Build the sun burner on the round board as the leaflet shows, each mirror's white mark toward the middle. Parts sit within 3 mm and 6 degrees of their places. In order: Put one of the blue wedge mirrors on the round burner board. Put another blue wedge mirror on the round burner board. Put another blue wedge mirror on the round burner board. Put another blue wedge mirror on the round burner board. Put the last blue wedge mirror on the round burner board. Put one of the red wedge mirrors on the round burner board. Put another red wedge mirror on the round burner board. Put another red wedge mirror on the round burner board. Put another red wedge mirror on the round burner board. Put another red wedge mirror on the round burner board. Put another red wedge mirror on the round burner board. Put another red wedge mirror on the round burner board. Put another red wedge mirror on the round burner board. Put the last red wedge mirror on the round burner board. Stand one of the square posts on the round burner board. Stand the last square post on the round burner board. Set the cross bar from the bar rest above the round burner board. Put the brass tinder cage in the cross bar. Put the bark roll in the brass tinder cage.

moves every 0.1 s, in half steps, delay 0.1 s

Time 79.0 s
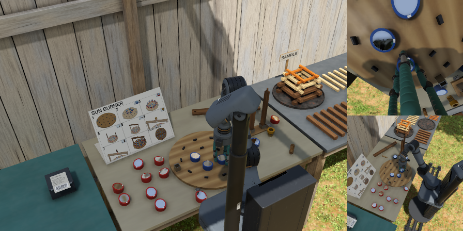C538 R549842598500600501445499583052e554714574

hold
hold
hold
hold
R500478500
R500452500
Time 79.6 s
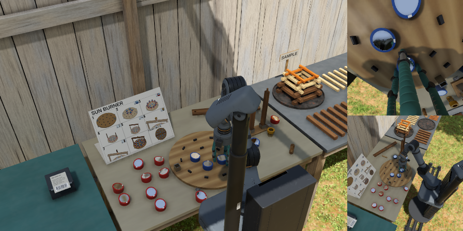C538 R549842598500600501444499583063e554714574

R501432501
R507426504499502501500
R528442520499508501500
R550468538499516499500
R570490552499524499500
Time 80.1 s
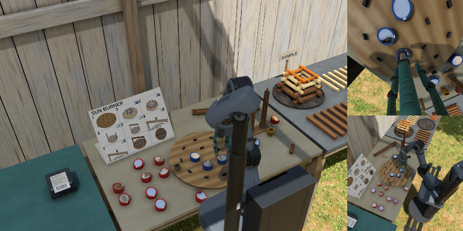C538 R552826599499600501446499584063e559707562

R580504559499530501500
R585512559500530500500
R587514561500530500503
R585514562501530499503
R584514561501530499500
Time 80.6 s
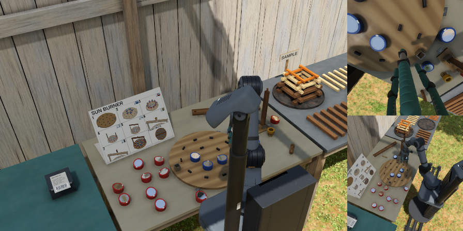C538 R573827615499600499470500595063e571713572

R582514559501534499500
R578514555501536499500
R564518546501524499500
R548522535
R527520519
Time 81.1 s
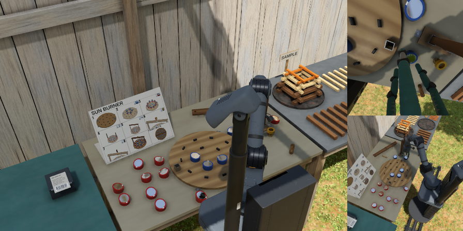C538 R594831630499600499498501600066e584724583

R508514506
R499508501
hold
R499502501
hold
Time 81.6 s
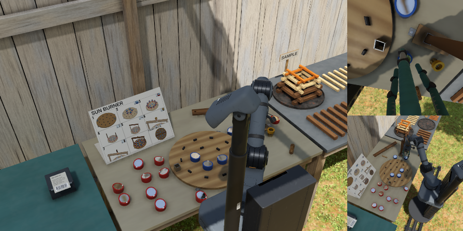C538 R597834632500600499498501600066e586727585

hold
hold
R501514499
R503528497
R503538497
R503538500
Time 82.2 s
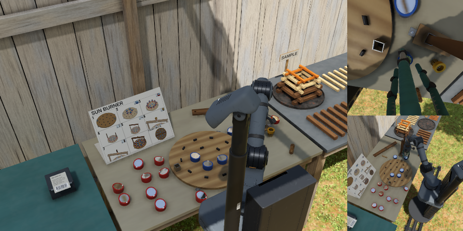C538 R597837632500600499498501600066e586728587

R500534500
R500524500
R500514500
R500504500503498500500
hold
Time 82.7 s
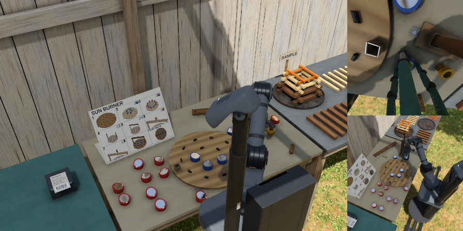C538 R598845632500600499498501600066e587732589

R500498500500500500480
hold
hold
hold
hold
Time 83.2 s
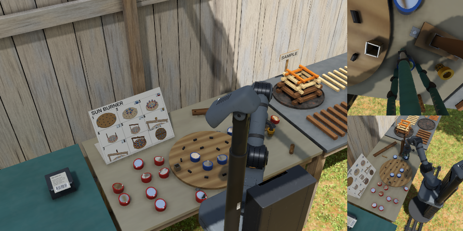C538 R598845632500600500498500600066e587732589

hold
hold
hold
hold
hold
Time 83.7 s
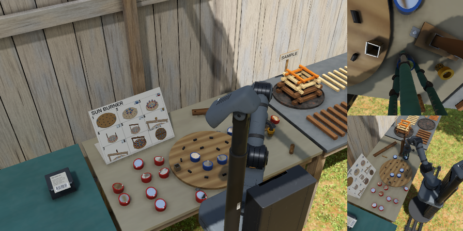C538 R598845632500600500498500600052e587732589

R500500500500500500493
R500500500500500500504
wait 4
R500478500
R500452500
R499430499
R493424498
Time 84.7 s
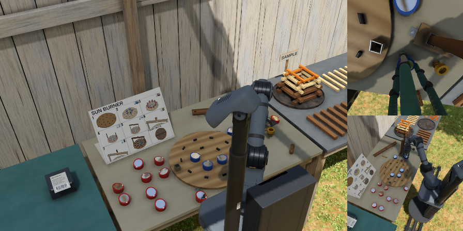C538 R598838632500600501498499600052e587729587

R463436497
R432458493500504500500
R404482490499506499500
R393496487497506500500
R390502487499506501500
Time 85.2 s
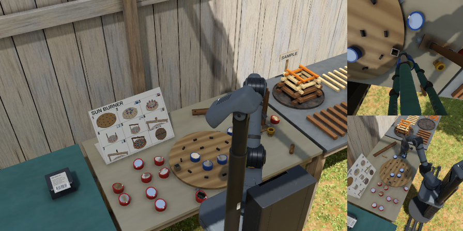C538 R582826630500600501501499600052e577720581

R390502487500506500500
R390502487500506500500
R389504485500506500500
R390504487500506503500
R390504487500506503500
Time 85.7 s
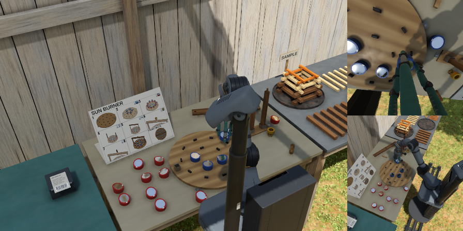C538 R554827626501600501506499600052e559718579

R393506487500506500500
R396510487500508500500
R418522490
R448530495
R476526498
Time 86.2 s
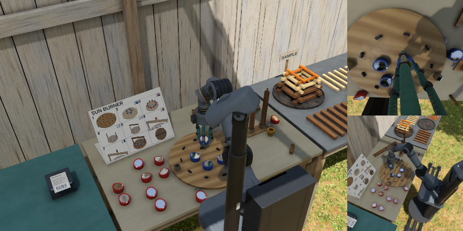C538 R526831623500600500512500599052e541720578

R493518498
hold
R500504500
hold
hold
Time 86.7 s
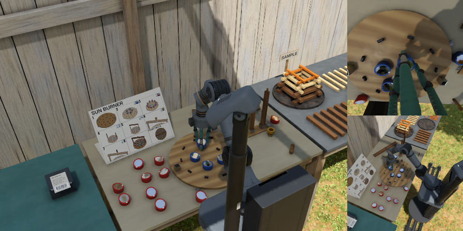C538 R524834622499600501512499599052e539722580

hold
hold
R503512500
R504522501
R503524500
R501518501501500499500
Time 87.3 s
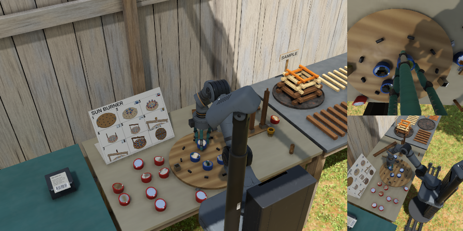C538 R524837623500600500512500599052e538723581

R500514500
R500514500
R501512501
R501508501
hold
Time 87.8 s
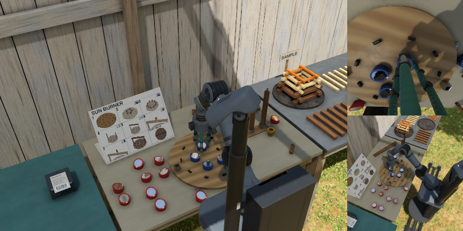C538 R524841623500600501512499599052e537725583

hold
R500502500500500500511
hold
hold
hold
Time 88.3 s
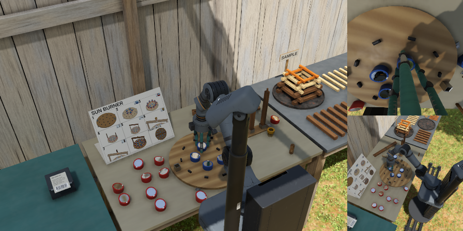C538 R524841623500600501512499599054e538725583

hold
R500500500
hold
hold
R500478500
R500454500
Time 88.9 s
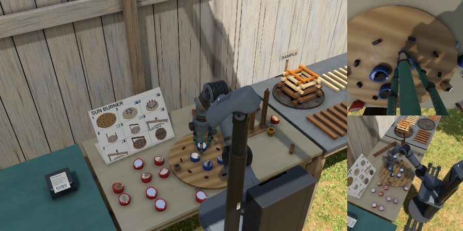C538 R524841623500600501512499599063e538725583

R506440506
R514440512500504500500
R531458523499522499500
R545478535499542499500
R557494545499558501500
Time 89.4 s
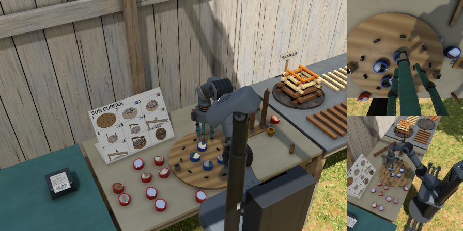C538 R527828625500600501519499598063e541720579

R563502551499564501500
R567506552500564500500
R567506552501564499500
R567506552501562499500
R568508553500562500500
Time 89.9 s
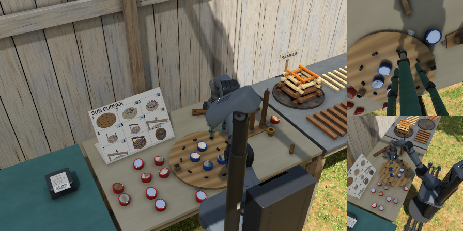C538 R546828640500600500574500568063e550726587

R567508552500562500500
R563508551501564499503
R553506543501566499500
R545506535501562499500
R540512533501540499500
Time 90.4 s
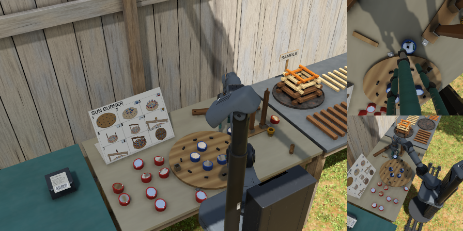C538 R562830653500600499599500514066e560739596

R539518532
R524520522
R508516509
R499508501
R499504499
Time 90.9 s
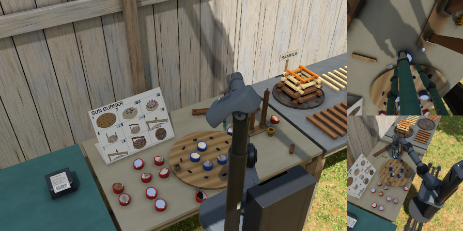C538 R569834658500600499600500502066e565749601

hold
hold
hold
hold
R503514500501500501500
R506528500
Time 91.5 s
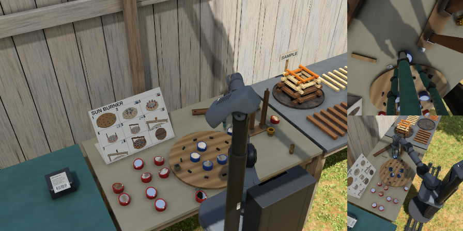C538 R569834658501600500600499502066e565748600

R506536500
R500538500
R499534501
R500526500
R501514501
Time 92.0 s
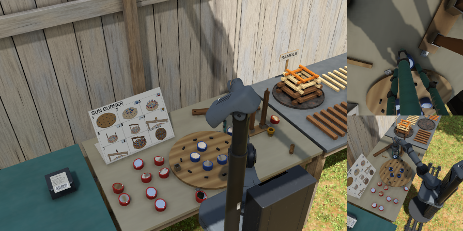C538 R569843658500600500600500502066e565752602

R500504500
hold
R500500500500500500480
R500500500
hold
hold
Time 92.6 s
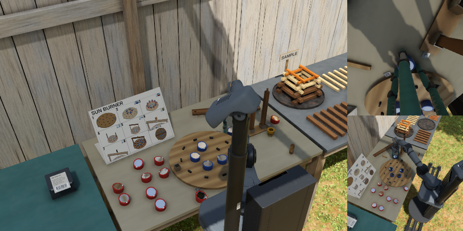C538 R569845658500600500600500502061e565753602

hold
hold
hold
R500500500500500500493
R500500500500500500504
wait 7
R500482500
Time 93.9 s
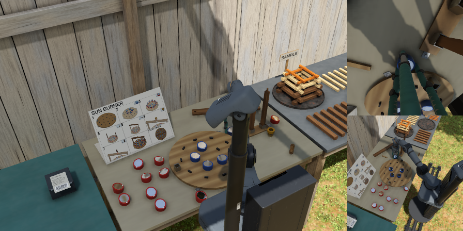C538 R569845658500600500600500502052e565753602

R499462499
R494446491
R488444479500498500500
R472454457500486500500
R460470436500474500500
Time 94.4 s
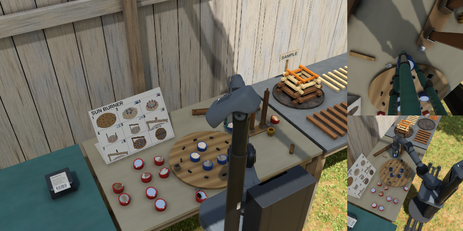C538 R567834655500600501600500504052e564744599

R452482424497470500500
R450488420497470500500
R450492417497470500500
R449492419497472500500
R450496423497468500500
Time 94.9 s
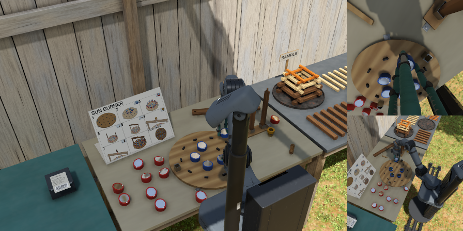C538 R555829634499600502595500531052e556724585

R456504429497468500500
R466516444497480500500
R478524463
R489522483
R497516494
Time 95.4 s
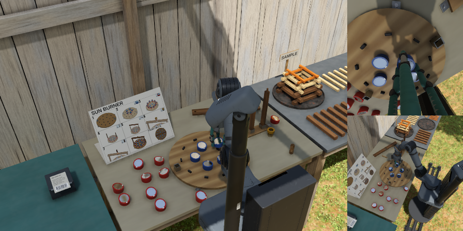C538 R545833620500600501588500548052e549717577

R500510500
hold
hold
R500500500
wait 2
R503512500500494500500
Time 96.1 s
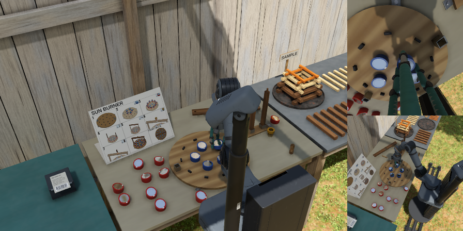C538 R545835619499600501588500548052e549718578

R506522500500490500500
R504522499500492500500
R501518499
R500514500
R500512500
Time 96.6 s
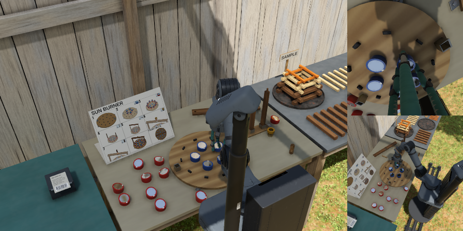C538 R546839619499600501585500552052e549720581

R500510500
R500506500
R500502500
hold
hold
R500502500500500500511
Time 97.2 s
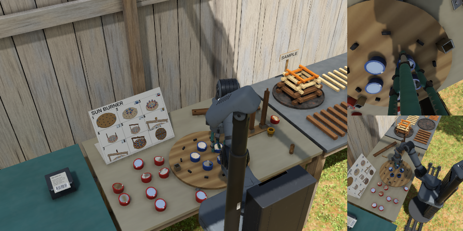C538 R546841619499600501585500552052e549722582

hold
hold
hold
hold
hold
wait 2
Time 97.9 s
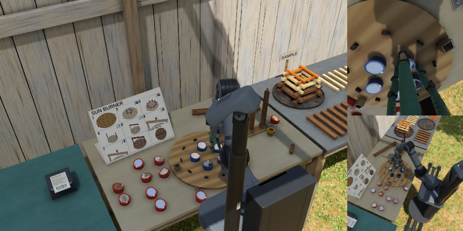C538 R546841619499600501585500552063e549722582

R500476500
R500452500
R492438497
R479440495500496500500
R458456494500478500500
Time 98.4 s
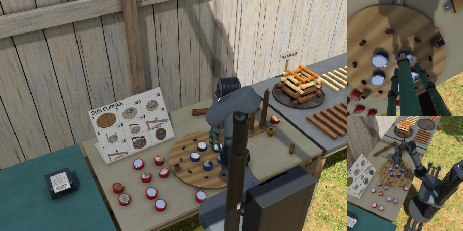C538 R545831619499600501585500552063e549717577

R439478489499458499500
R424494485499444499500
R415502482500440500500
R411504480500440500500
R411504480500442500500
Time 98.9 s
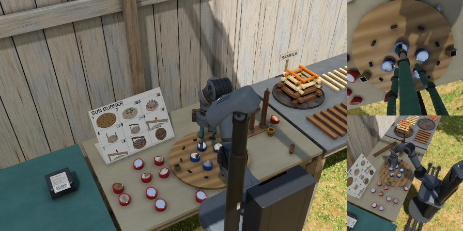C538 R526827615500600501555499584063e540715572

R410504482500442500500
R410506482499442501500
R410506482499442501500
R410506482500442500503
R410504482501442501500
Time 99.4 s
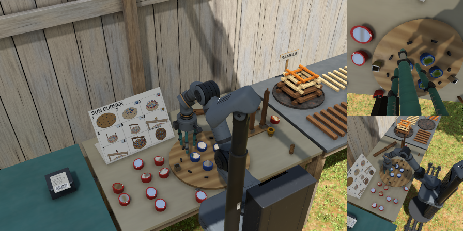C538 R502828610500600500502500600063e526717570

R408504480500442500500
R413504482500442500500
R413506482499440501500
R424506485500438503500
R438506488500438503500
